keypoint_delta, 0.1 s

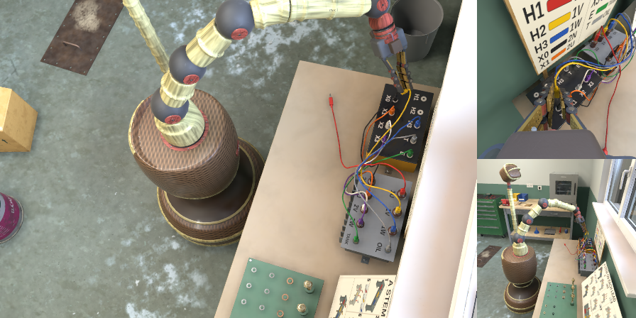R 249 1586 846, 30 77 -57, -87 -3 -50, 12. Camera 1788, -15 92 37, 99 17 0

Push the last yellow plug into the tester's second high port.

R504535498537456478561458485
